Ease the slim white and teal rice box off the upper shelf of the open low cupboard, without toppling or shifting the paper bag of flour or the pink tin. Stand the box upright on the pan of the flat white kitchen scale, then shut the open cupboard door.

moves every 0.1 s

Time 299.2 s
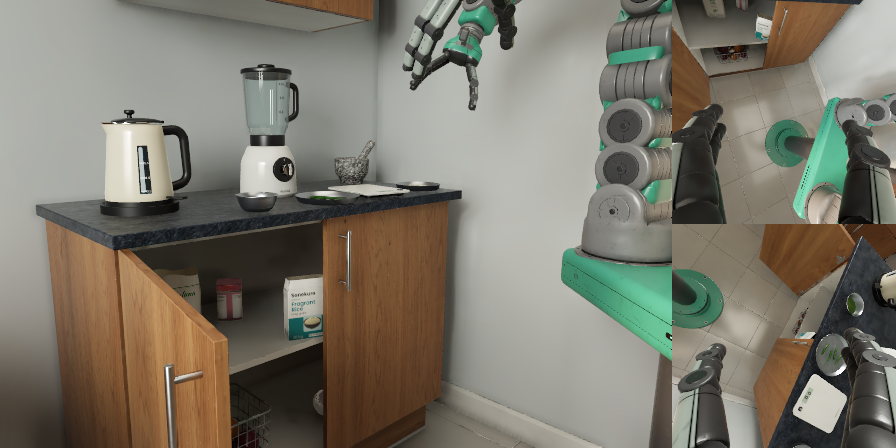C511 R564481571457586472411464527126t500425646i512574647m488574647e637411546 L544477433501580559590473535126t500575645i512426647m488426647e600413366

hold
R495503499500503500500t500506500i500494500m500494500
R488508497500507500500t500512500i500489500m500489500
R481512495501511499500t500511500i500489500m500489500
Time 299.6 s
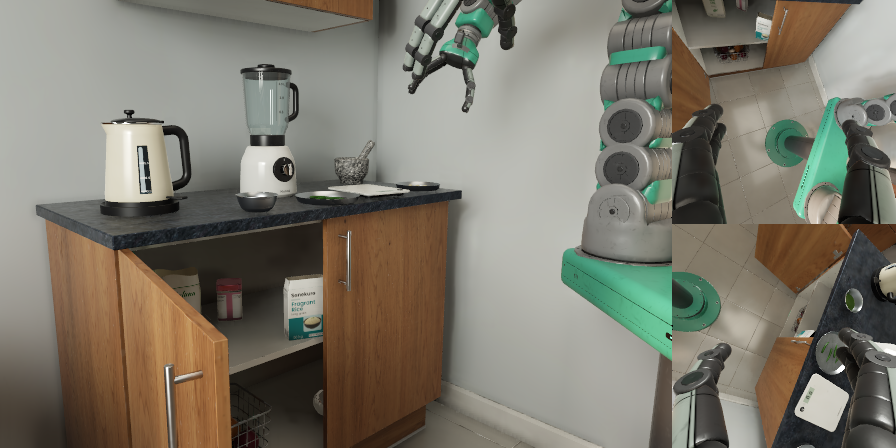C511 R560484571456586475413464533115t500434646i512565647m488565647e635411544 L544477433501581559590473535126t500575645i512426647m488426647e600413366

R477516494501514499500t500506501i500499500m500499500
R474519493501516499500t500514503i500490502m500490502
R473519493501518500500t500499499i500497499m500497499
R473520493501518500500t500498498i500498499m500498499
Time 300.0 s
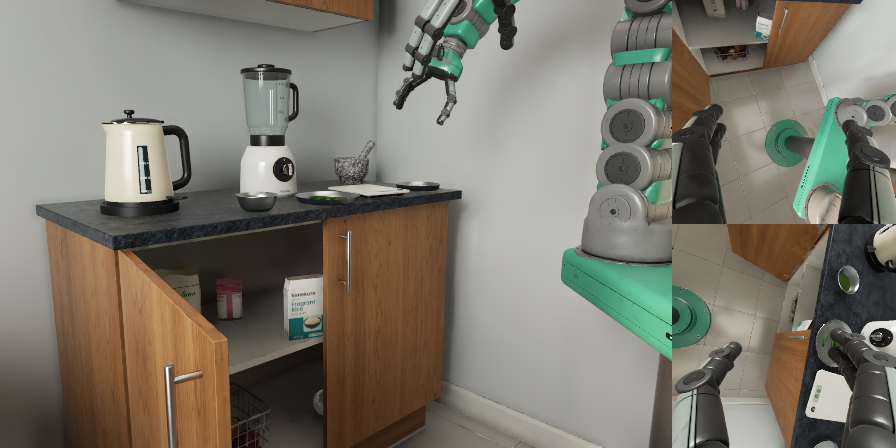C511 R549492568453587487422466553100t500441647i512558648m488558648e627411537 L544477433501581559590473535126t500575645i512426647m488426647e600413366

R474520493501519501500t500496498i500501499m500501499
R475522493501519501500t500516501i500488501m500488501
R477523493500518501500t500501500i500500499m500500499
R477524494500518501500i500502499m500502499
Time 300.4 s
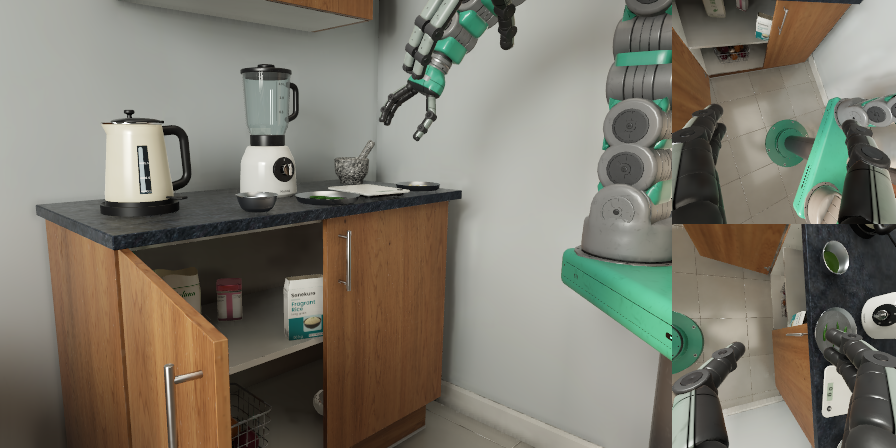C511 R538502566450587500440465572093t500445647i512555647m488555647e617413529 L544477433501581559590473535126t500575645i512426647m488426647e600413366

R478525494500519501500
R478525495499519502500
R479526494498518502500
R480528494498518502500
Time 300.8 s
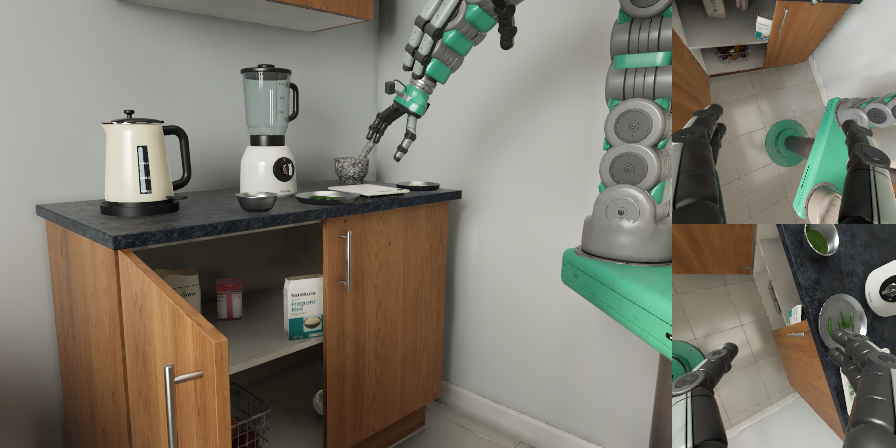C511 R529513563450586511462467586103t500439646i512559646m488559646e605418522 L544477433501581559590473535126t500575645i512426647m488426647e601413366

R480528495498518502500
R481528494497518502500
R481529494497518502500
R481531493497518503500
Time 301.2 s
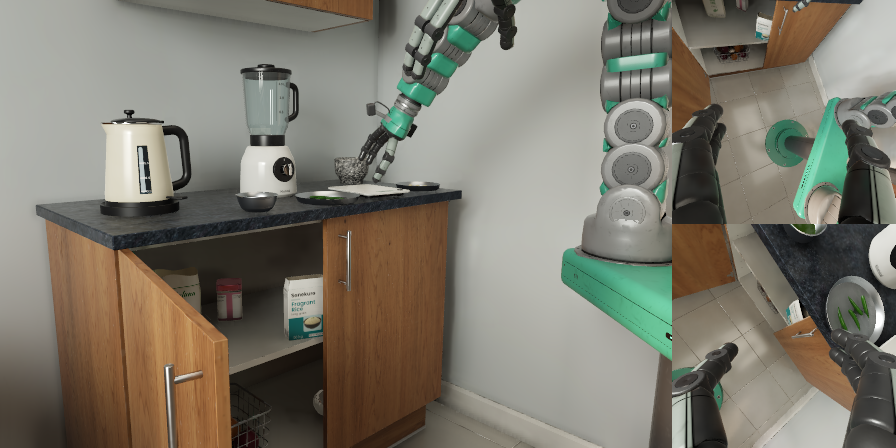C511 R520526561452586520487471595103t500439646i512559646m488559646e592424517 L544477433501581559590473535126t500575645i512426647m488426647e601413366

R482532493497518503500
R483532493497518503500
R483534493496517503500
R483535493496517504500
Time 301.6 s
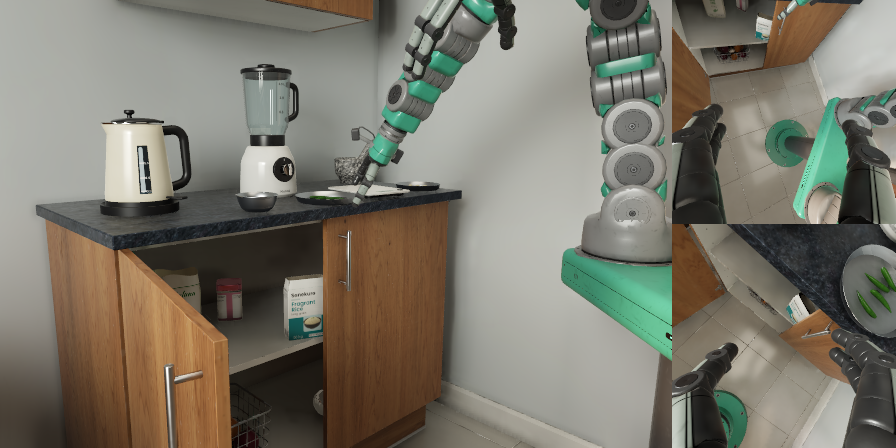C511 R513540559455585527513477596103t500439646i512559646m488559646e578433512 L544477433501581559590473535126t500575645i512426647m488426647e601413366

R483535493497518504500
R484536493498518504500
R484537493498517505500
R484537493499517506500
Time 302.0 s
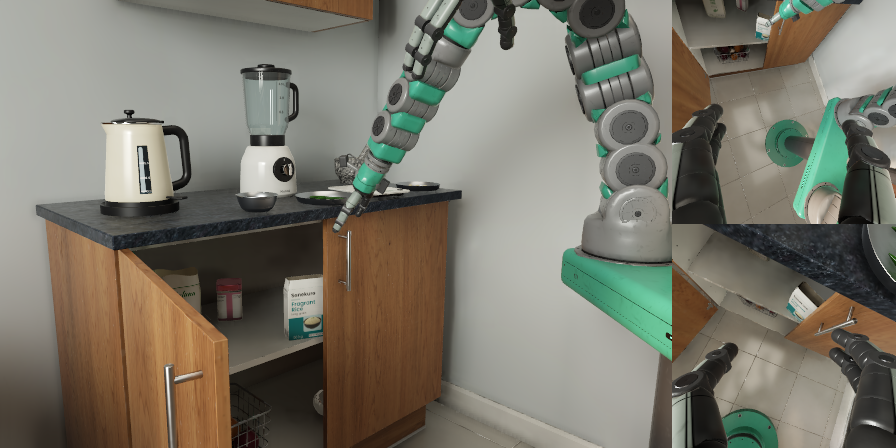C511 R506556556458584535539482590103t500439646i512559646m488559646e565445508 L544477433501580559590473535126t500575645i512426647m488426647e601413366

R485539493499517505500
R485538493500518506500
R485539493500518506500e468534493
R485539494501517506500
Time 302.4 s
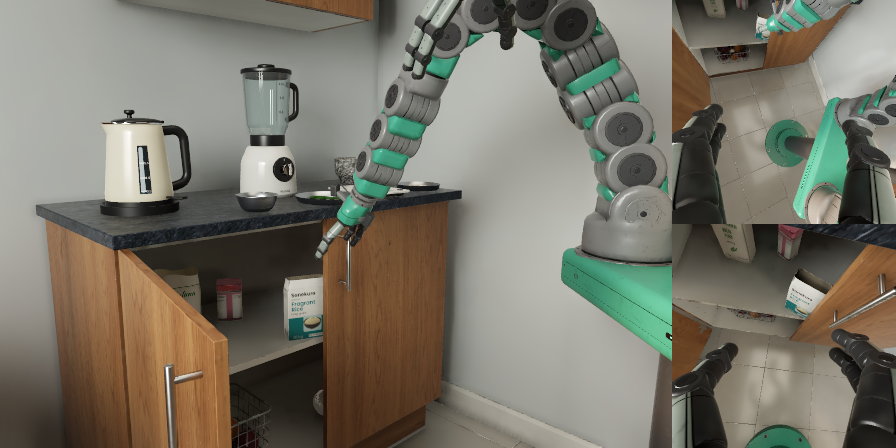C511 R500573553462581544562487577103t500439646i512559646m488559646e551459503 L544477433501580559590473535126t500575645i512426647m488426647e601413366

R487540495502517506500
R487539495503517506500e469538496
R488539496504517506500e469542491
R487538498504517507500e470544489
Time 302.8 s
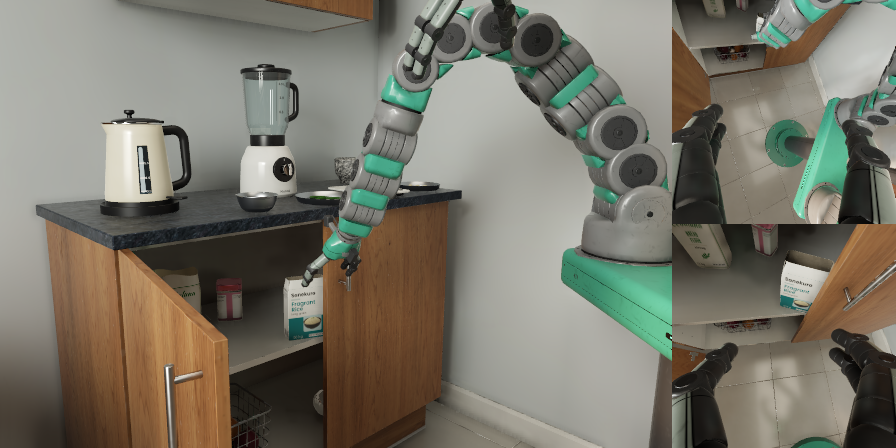C511 R495590553469576556581490558103t500439646i512559646m488559646e537475502 L544477433501580559590473535126t500575645i512426647m488426647e601413366

R487536500505516508500e473545488
R488537501506515509500
R486536503506515510500
R487534506506514510500
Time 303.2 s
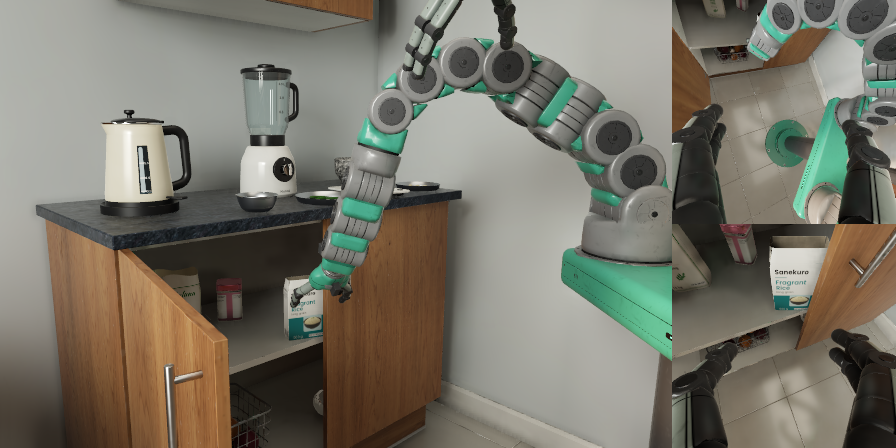C511 R489606554475569568593497537103t500439646i512559646m488559646e526495499 L544477433501580559590473535126t500575645i512426647m488426647e601413366

R488534508506514510500
R487532510506513511500
R487532511507512512500
R488529513507511512500
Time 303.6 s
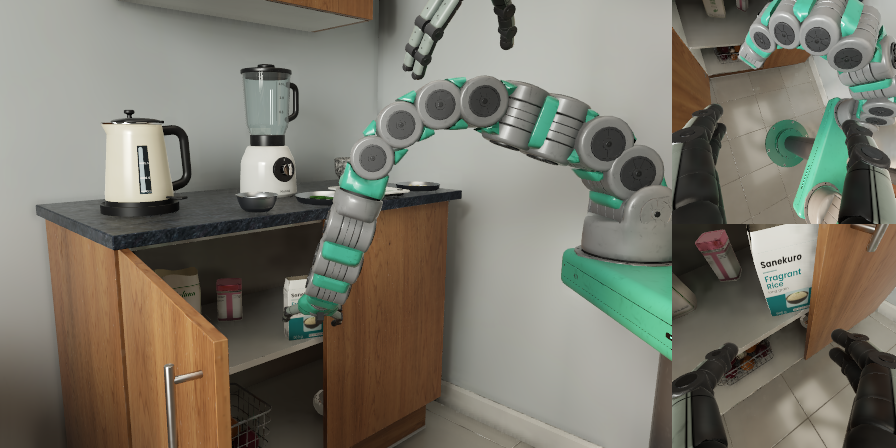C511 R484619559480559578598509518103t500439646i512559646m488559646e518516497 L544477433501580559590473535126t500575645i512426647m488426647e601413366

R488525512506510511500
R491520511505508509500
R493515509504506507500
R497509506502503505500
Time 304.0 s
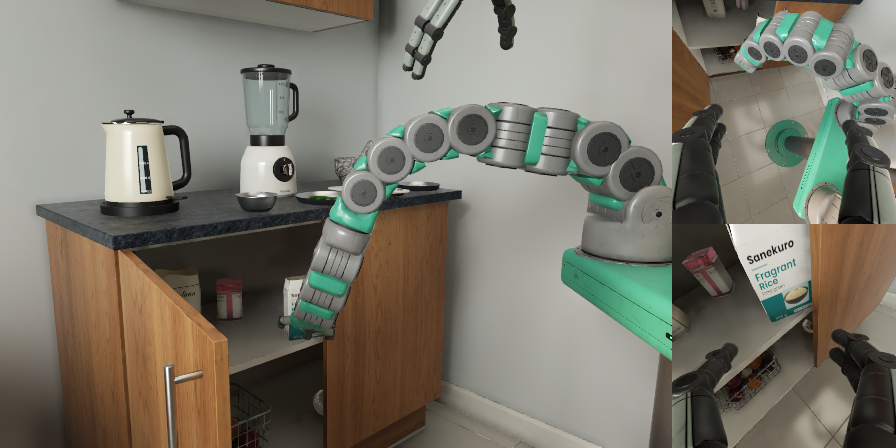C511 R481627564484552584598520507103t500439646i512559646m488559646e514531496 L544477433501580559590473535126t500575645i512426647m488426647e601413366

R498503503501501503500
hold
R500500500
hold
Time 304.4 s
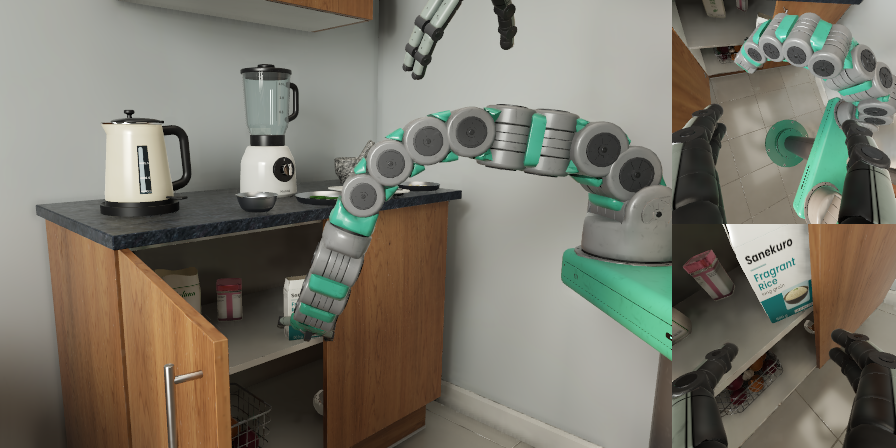C511 R481627564483551584597521507103t500439646i512559646m488559646e514533496 L544477433501580559590473535126t500575645i512426647m488426647e600413366

R497503506501502502500
R493508514503504505500
R489512523505506507500
R486512530506508508500
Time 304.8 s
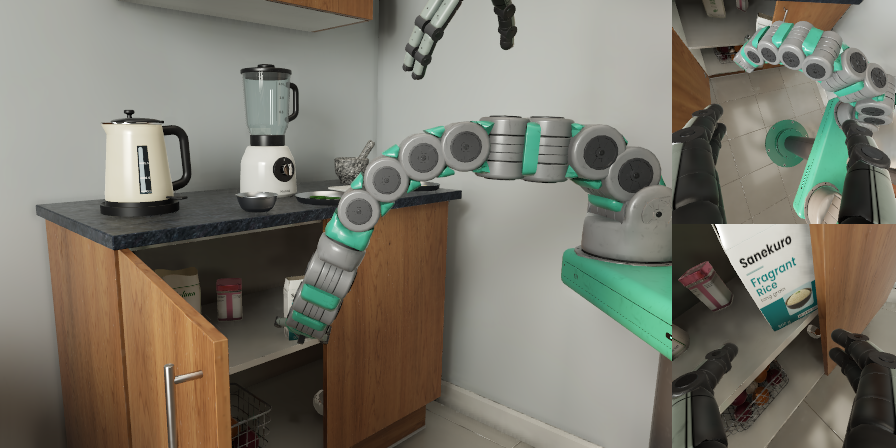C511 R477631572486546588596528500103t500439646i512559646m488559646e512540498 L544477433501580559590473535126t500575645i512426647m488426647e600413366

R486510533505508509500
R490508534505506508500
R494505533504504506500
R496503529502502504500
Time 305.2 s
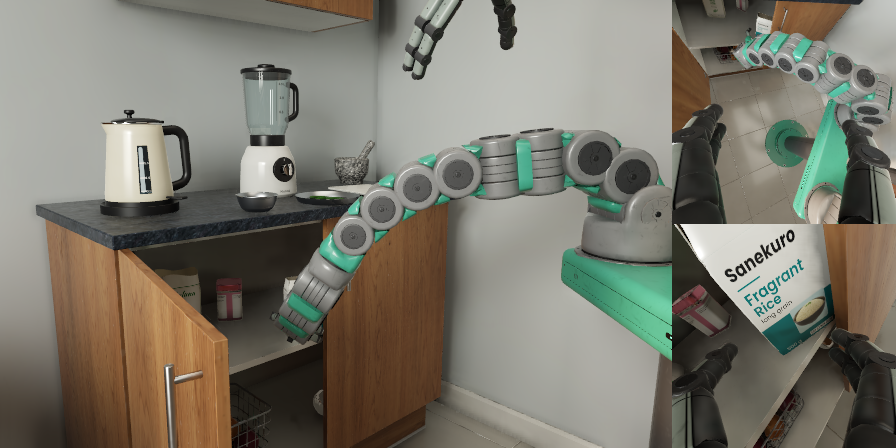C511 R473633585491540591593537493103t500439646i512559646m488559646e511553505 L544477433501580559590473535126t500575645i512426647m488426647e600413366

R498501525501500502500
R498500521
R498501516
R498501513
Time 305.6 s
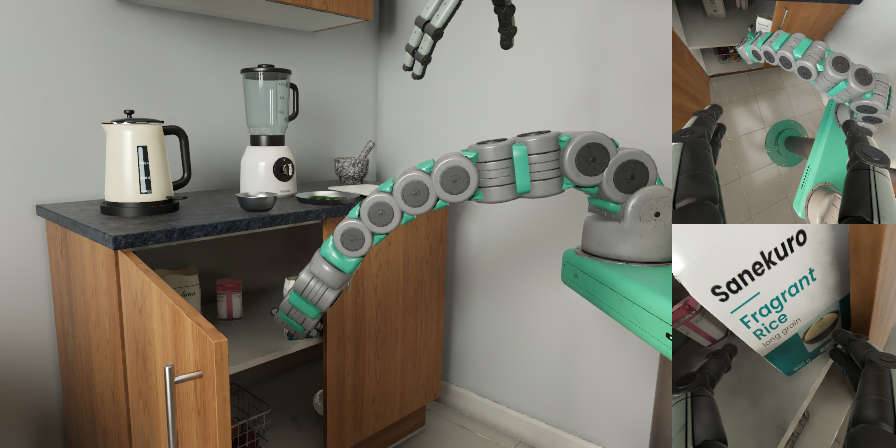C511 R472634594491539592592538493103t500439646i512559646m488559646e511555511 L544477433501580559590473535126t500575645i512426647m488426647e600413366

R498500512
R499500511
R498500511
R497500513i500499501
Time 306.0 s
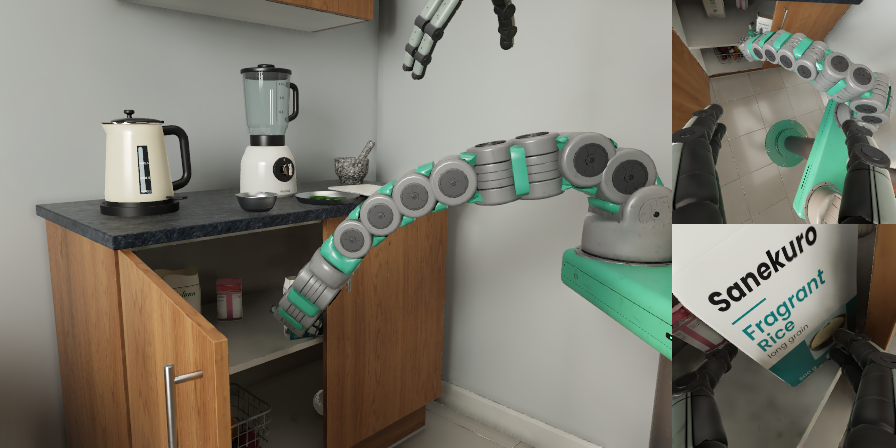C511 R471634599491539592592538493104t500439646i512561646m488559646e512556515 L544477433501580559590473535126t500575645i512426647m488426647e600413366

R496500514
R495500514
R494499514
R495499515
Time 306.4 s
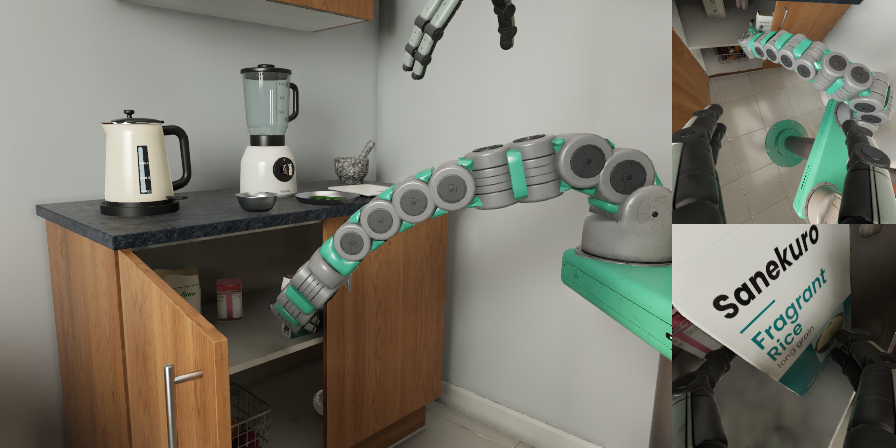C511 R469633605491539592592538493105t500439646i512562646m488560646e512559519 L544477433501580559590473535126t500575645i512426647m488426647e600413366

R496500514i500496502m500500501
R496500513i500496501
R497500510i500496501
hold
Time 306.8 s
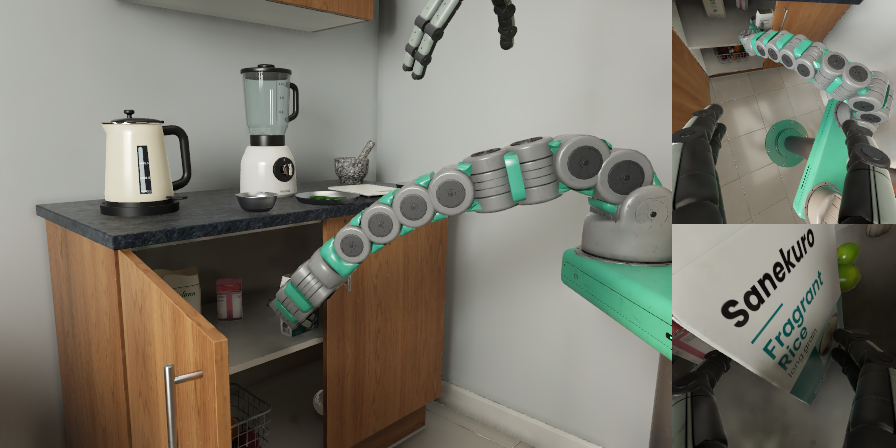C511 R468633610491539592592538493105t500439646i512560647m488561647e512561523 L544477433501580559590473535126t500575645i512426647m488426647e600413366

Ri500496501
Ri500497500m500498500
Ri500497500
R501498500500500499500m500498500
R502494500499501497500
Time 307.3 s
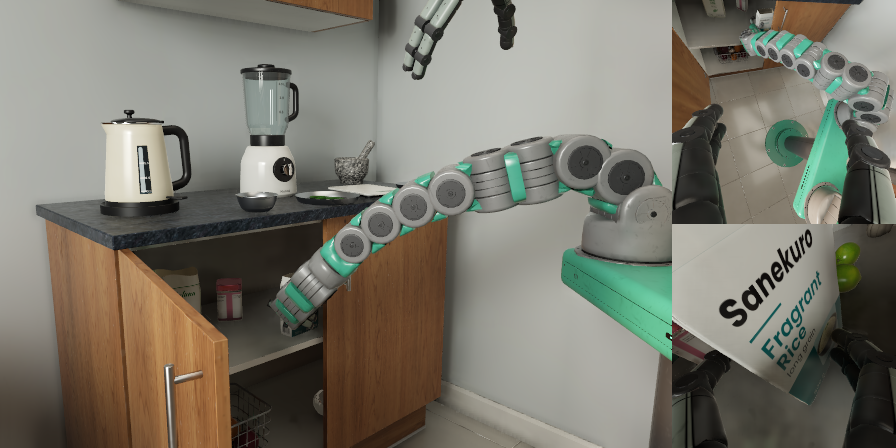C511 R468633610490539592592538493104t500439646i512559647m488560647e512560523 L544477433501580559590473535126t500575645i512426647m488426647e600413366

R503491501498502494500
R504488501498503492500i500501500m500501500
R504486501498503491500i500502500m500501500
R503485502498503490500
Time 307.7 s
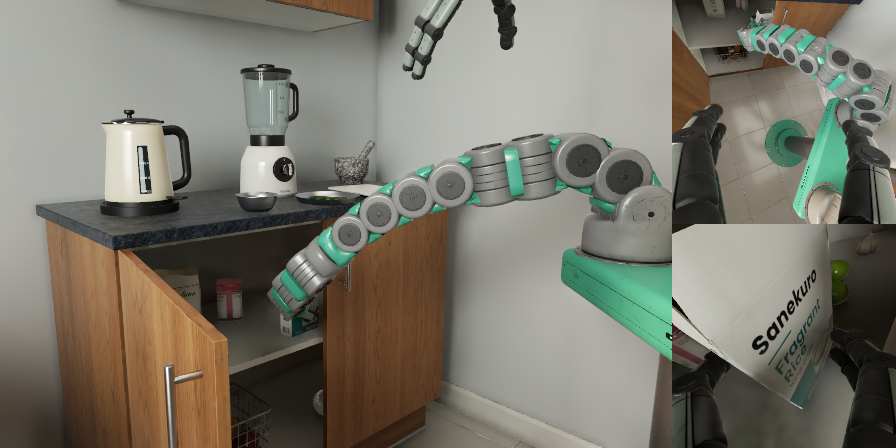C511 R470628610498542591596527489103t500439646i512558647m488560647e511555524 L544477433501580559590473535126t500575645i512426647m488426647e600413366

R503484504498504489500
R503484503497504489500t500501500
R503485504497503490500t500507500i500495500m500494500
R501486504498503490500t500512500i500489500m500489500
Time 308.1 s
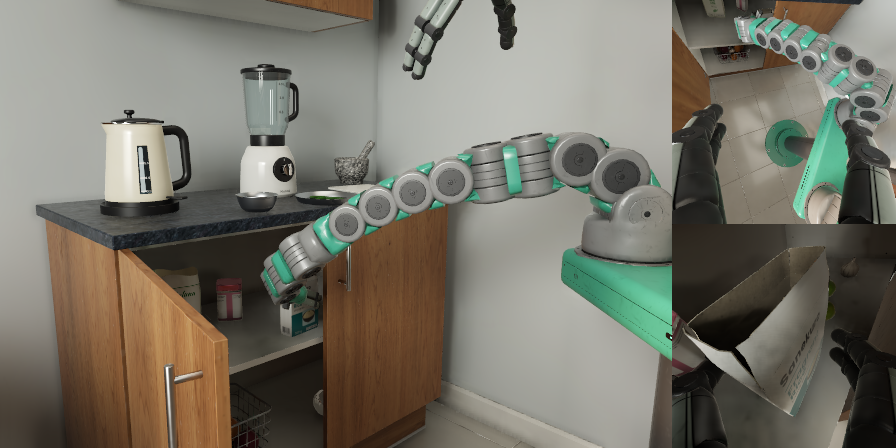C511 R471622612510545589598511484101t500441646i512558647m488559647e509551527 L544477433501580559590473535126t500575645i512426647m488426647e600413366

R502489503499503491500t500511500m500488500
R502492503499502493500t500507500i500489500m500488500
R500494502499501496500t500504500i500489500m500488500
R500498501500501498500t500504500i500489500m500488500
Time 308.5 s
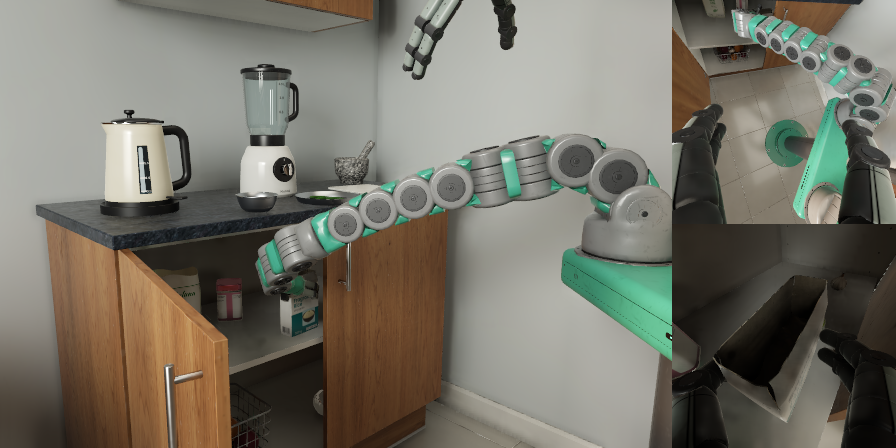C511 R472618613517546587598501480079t500451646i512547647m488546647e508552528 L544477433501580559590473535126t500575645i512426647m488426647e600413366

Rt500506500i500501500m500490500
Rt500508500m500495500
Rt500508500m500492500
Rt500510500m500500499
